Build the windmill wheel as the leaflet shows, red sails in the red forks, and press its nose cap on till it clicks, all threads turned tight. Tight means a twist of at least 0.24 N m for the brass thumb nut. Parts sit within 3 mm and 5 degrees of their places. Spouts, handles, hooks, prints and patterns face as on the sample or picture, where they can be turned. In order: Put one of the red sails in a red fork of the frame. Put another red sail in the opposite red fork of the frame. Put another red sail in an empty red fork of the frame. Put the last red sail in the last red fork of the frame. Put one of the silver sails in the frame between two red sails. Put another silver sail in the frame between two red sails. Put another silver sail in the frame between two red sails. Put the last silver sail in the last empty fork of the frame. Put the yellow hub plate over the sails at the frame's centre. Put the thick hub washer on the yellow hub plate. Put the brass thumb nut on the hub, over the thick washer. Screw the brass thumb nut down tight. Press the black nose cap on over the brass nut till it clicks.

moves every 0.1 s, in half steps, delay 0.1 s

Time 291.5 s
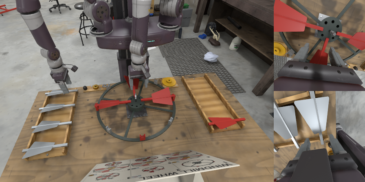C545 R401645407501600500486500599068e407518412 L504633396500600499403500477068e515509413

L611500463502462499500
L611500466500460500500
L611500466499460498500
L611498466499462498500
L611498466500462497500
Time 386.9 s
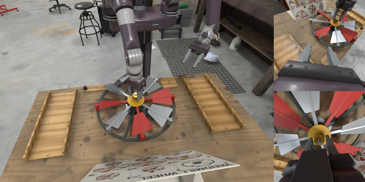C545 R499636380500600500583500445043e484534433 L571614417448562441425500566052e587515474

R498498501500420500500
R497498502499452498500
Re502496493
R498498501500498500500
R498500501500500500460
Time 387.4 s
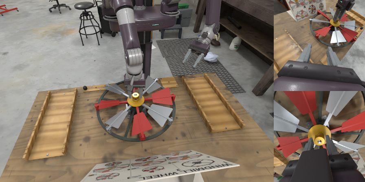C545 R499636381500600500600500499043e484534433 L571614417448562441425500566052e587515474

R500500503500500500460
R498500504500500500467
hold
R498500504500506500500
R498500504500532500500
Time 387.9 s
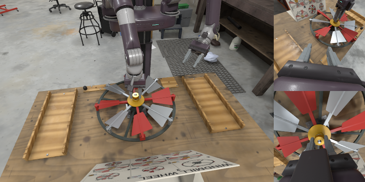C545 R500636380500600500600500499033e484534432 L571614417448562441425500566052e587515474

R498500504500562500500
R498500504500588500500
R500500503500604500500
R500500503500612500500
R500500503500614500500
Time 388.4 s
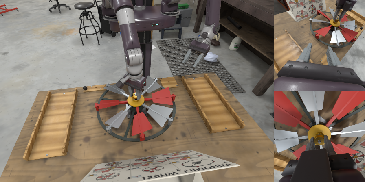C545 R499636380500600500577500437033e484534432 L571614417448562441425500566052e587515474

R500500503500614500500
R500500503500612500500
R501500502500612500500
R500500500500614500500
R500500500500614500500
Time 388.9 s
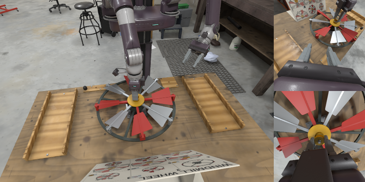C545 R499636381500600500487500401033e484534433 L571614417448562441425500566052e587515474

R500500500500612500500
R500500500500612500500
R500500500500614500500
R499500498500614500500
R499500498500612500500
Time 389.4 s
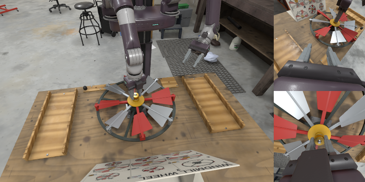C545 R499636381500600500409500458033e484534433 L571614417448562441425500566052e587515474

R499500498500612500500
R499500498500614500500
R499500498498614501500
R498500497498612501500
R496500498498612501500
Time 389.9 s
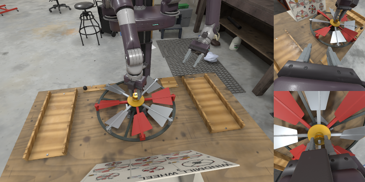C545 R500636381500600501416500554033e484535432 L571614417448562441425500566052e587515474

R496500498498614501500
R496500498498614501500
R496500498500612500500
R496500501500612500500
R496500501500612500500
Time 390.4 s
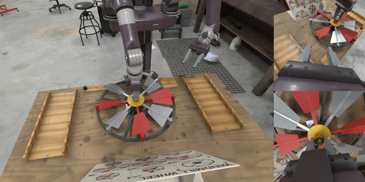C545 R500636381500600500501500600033e484535433 L571614417448562441425500566052e587515474

R496500501501614502500
R496500501501610502500
R496500501500600500500
R497500502500582500500
R497500502500548500500
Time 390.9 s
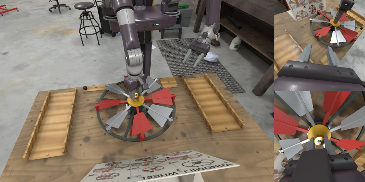C545 R500636380500600500577500563033e484535433 L571614417448562441425500566052e587515474

R497500502500518500500
hold
hold
R497500502500468500510
R497500502500434500500
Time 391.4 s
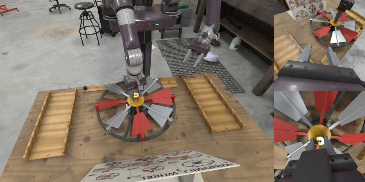C545 R500636380500600500588500547033e484535433 L571614417448562441425500566052e587515474

R497498502500408500500
R498496501500396500500
R498496501500390500500
R498498501499388498500
R500498503499388498500
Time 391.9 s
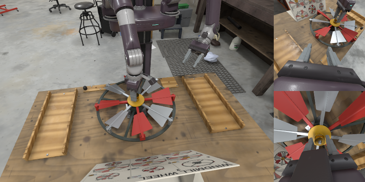C545 R499636381500600500521500598043e484535433 L571614417448562441425500566052e587515474

R500498503500388500500
R498498501500388500500
R498498501500388500500
R498498501500388500500
R500498503500390500500
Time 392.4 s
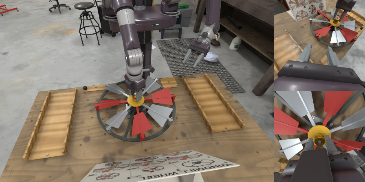C545 R499636380500600500428500570043e484535433 L571614417448562441425500566052e587515474

R498500504500388500500
R498498501500388500500
R498498501500388500500
R498498501502388499500
R498498504502388499500
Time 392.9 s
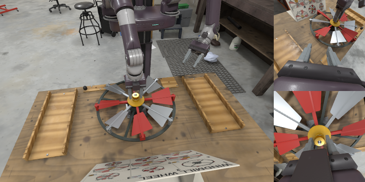C545 R500636380500600500403500476043e484535433 L571614417448562441425500566052e587515474

R497498502500390500500
R498498501499388498500
R500498503499388498500
R500498503500388500500
R498498501500388500500
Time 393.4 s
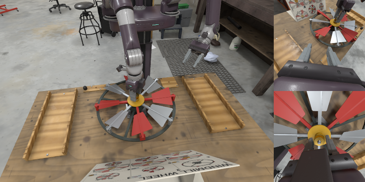C545 R499636380500600500458500409043e484535433 L571614417448562441425500566052e587515474

R498500501500388500500
R498498501499388498500
R498498504499388498500
R497498502500388500500
R498498501500388500500
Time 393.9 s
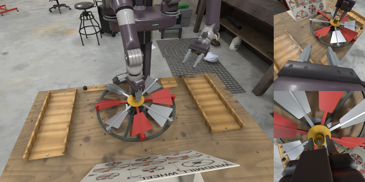C545 R499636380500600500555500416043e484535433 L571614417448562441425500566052e587515474

R500498503499390498500
R500498503499402498500
R498498501500420500500
R498498501500452500500
hold
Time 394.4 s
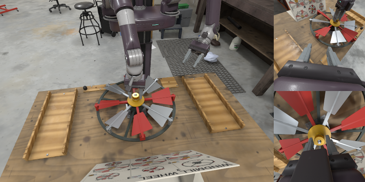C545 R500636380500600500600500496043e484535433 L571614417448562441425500566052e587515474

hold
R498498501500500500460
R498498501500500500460
R497500502500500500467
hold
R497500502500506500500
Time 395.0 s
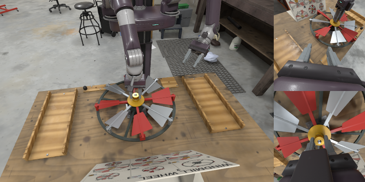C545 R500636380500600500600500499033e484535433 L571614417448562441425500566052e587515474

R497500502500532500500
R498500501498562501500
R498500501498588501500
R500500503500604500500
R500500503500610500500
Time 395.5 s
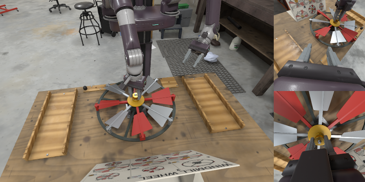C545 R499636380500600500588500453033e484535433 L571614417448562441425500566052e587515474

R500500503500612500500
R500500503500612500500
R498500501500612500500
R498500501500612500500
R500500500500612500500
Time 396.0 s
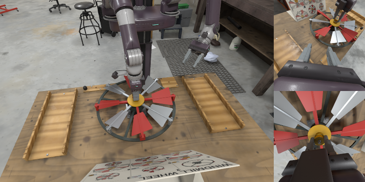C545 R499636381500600500507500400033e484535433 L571614417448562441425500566052e587515474

R500500500500612500500
R500500500500612500500
R500500500500612500500
R500500500500612500500
R499500498500612500500
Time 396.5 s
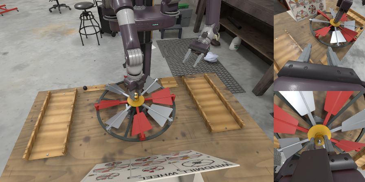C545 R499636381500600500419500441033e484535433 L571614417448562441425500566052e587515474

R499500498500612500500
R499500498500612500500
R499500498500612500500
R499500498500612500500
R499500498500612500500
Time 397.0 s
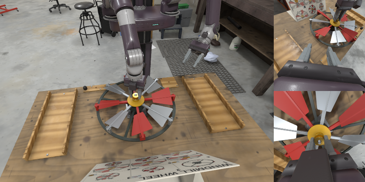C545 R500636381500600500407500537033e484536433 L571614417448562441425500566052e587515474

R497500500498612501500
R497500500498612501500
R497500500500612500500
R497500500500612500500
R497500500500612500500
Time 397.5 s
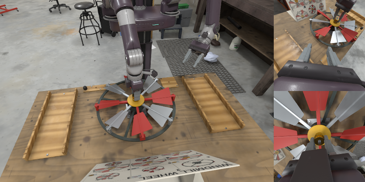C545 R500636381500600500481500598033e484535433 L571614417448562441425500566052e587515474

R496500501500612500500
R496500501500612500500
R496500501501610502500
R496500501501598502500
R497500502500580500500
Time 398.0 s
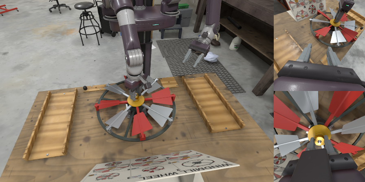C545 R500636381500600500566500575033e484536433 L572614417448562441425500566052e587515474

R497500502500548500500
R497500502500520500500
hold
hold
R497500502500468500510
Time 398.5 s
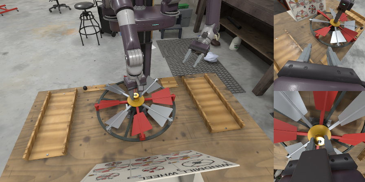C545 R500636380500600500589500545033e484536433 L571614417448562441425500566052e587515474

R497500502500434500500
R497500502500408500500
R498496501500396500500
R498496501500390500500
R498498501499388498500
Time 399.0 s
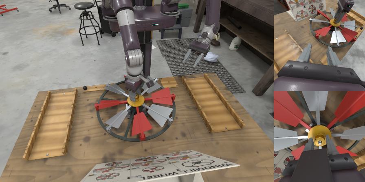C545 R499637381500600500541500591043e484536433 L571614417448562441425500566052e587515474

R500498503499388498500
R500498503500388500500
R498498501500388500500
R498498501500388500500
R498498501500388500500
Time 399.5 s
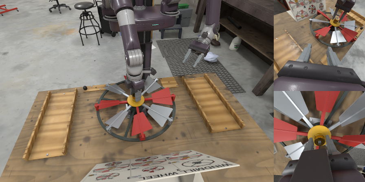C545 R499637381500600500444500583043e484536433 L571614417448562441425500566052e587515474

R500498503500388500500
R498498501500388500500
R498498501500388500500
R498498501500388500500
R500498503500388500500
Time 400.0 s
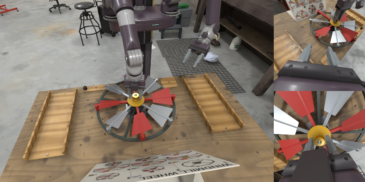C545 R499637380500600500400500497043e484536433 L571614417448562441425500566052e587515474

R498498504500388500500
R497498502500388500500
R498498501500388500500
R498498501500388500500
R500498503500388500500
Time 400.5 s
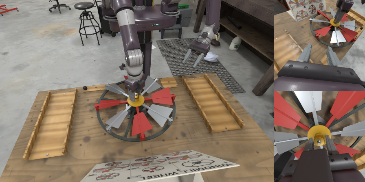C545 R499637380500600500449500414043e484536433 L571614417448562441425500566052e587515474

R498498501500388500500
R498498501500388500500
R498498501500388500500
R498498504500390500500
R498498504499388498500
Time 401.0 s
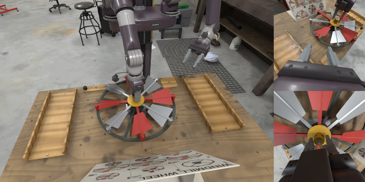C545 R499637380500600500546500411043e484536433 L571614417448562441425500566052e587515474

R498498501499388498500
R498498501500390500500
R498498501500402500500
R500498503500420500500
R498498501500452500500
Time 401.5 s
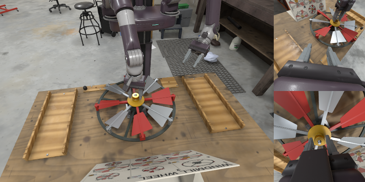C545 R499637380500600500599500485043e484536433 L571614417448562441425500566052e587515474

hold
hold
R498498504499500498460
R498498504499500498460
R498498501500500500460
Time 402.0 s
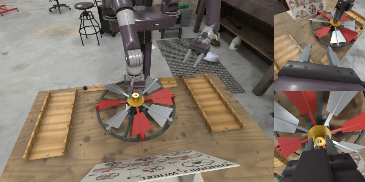C545 R499637381500600500600500499042e484536433 L571614417448562441425500566052e587515474

R498498501500500500490
R498498501500506500490
R498498501500532500490
R498498501500562500500
R498498501500588500500
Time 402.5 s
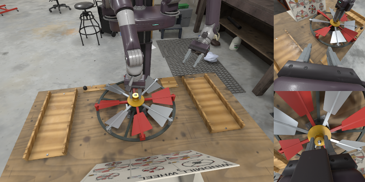C545 R499637381500600500599500484033e484536433 L571614417448562441425500566052e587515474

R498498501500604500500
R498498501500610500500
R498498501500612500500
R498498501500612500500
R498498501500612500500
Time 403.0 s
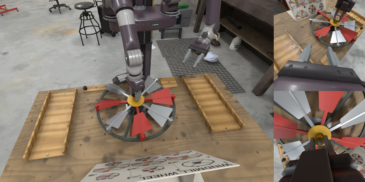C545 R499637381500600500546500411033e484536433 L571614417448562441425500566052e587515474

R498498501500612500500
R498498501501612502500
R498498501501612502500
R498498501500612500500
R500498500500612500500
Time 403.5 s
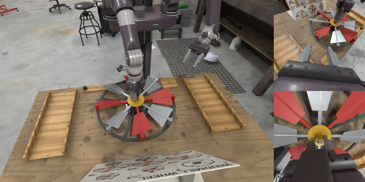C545 R499637381500600500449500414033e484536433 L571614417448562441425500566052e587515474

R500498500500614500500
R500498500500612500500
R499498498499612498500
R497498500500612500500
R497498500500612500500
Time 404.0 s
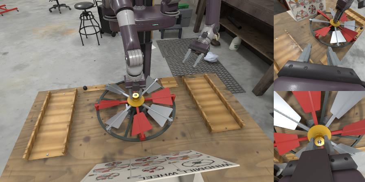C545 R500637381500600501400500498033e484536433 L571614417448562441425500566052e587515474

R497498500498612501500
R497498500498612501500e502496496 Le498500501
R497498500498612501500
R497498500500612500500
R497498500500612500500
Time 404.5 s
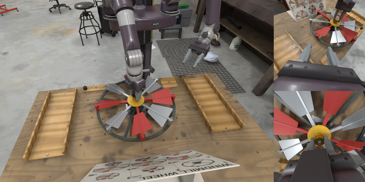C545 R500637381500600500444500583033e484536433 L571614417448562441425500566052e587515474

R497498500500612500500
R497498500501612502500
R497498500501612502500
R497498500501612502500
R497498500500610500500
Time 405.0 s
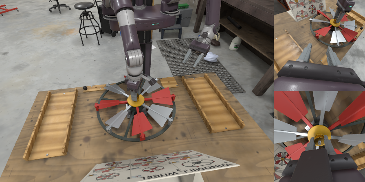C545 R500637381500600500541500591033e484536433 L571614417448562441425500566052e587515474

R497498500500598500500
R498498501500582500500
R498498501500548500500
R498498501500518500500
hold
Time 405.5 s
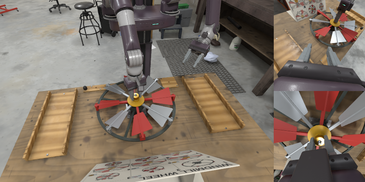C545 R500637381500600500589500545033e484536433 L571614417448562441425500566052e587515474

hold
R498498501500468500510
R498498501500434500500
R497498502500408500500
R497500502500396500500
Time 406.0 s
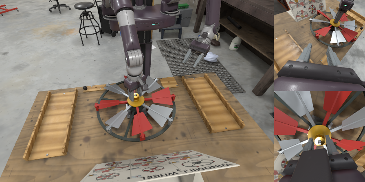C545 R500637380500600500572500570043e484536433 L571614417448562441425500566052e587515474

R497498502500390500500
R500498503499388498500
R500498503499388498500
R500498503500388500500
R498498504500388500500
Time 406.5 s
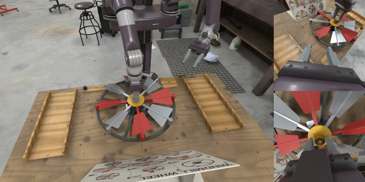C545 R499637380500600500481500598043e484536433 L571614417448562441425500566052e587515474

R497498502500388500500
R497500502500390500500
R500500503500388500500
R500498503500388500500
R498498501500388500500
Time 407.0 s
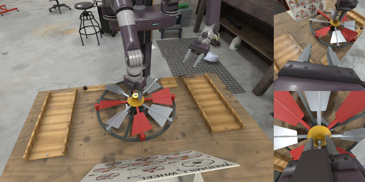C545 R500637381500600500407500536043e484536433 L571614417448562441425500566052e587515474

R498498501500388500500
R498498501500388500500
R498498501500388500500
R498498504500388500500
R498498504500388500500
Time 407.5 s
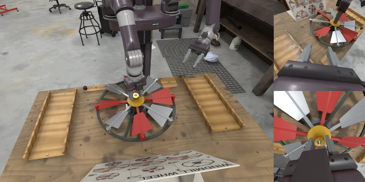C545 R499637380500600500420500441043e484536433 L571614417448562441425500566052e587515474

R498498501500388500500
R498498501500390500500
R498498501500388500500
R498498501500388500500
R500498503499388498500
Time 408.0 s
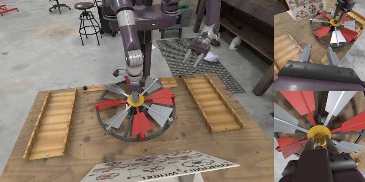C545 R499637380500600500508500400043e484536433 L571614417448562441425500566052e587515474

R500498503499388498500
R497498502500388500500
R497498502500388500500
R498498501500392500500
R498498501500402500500
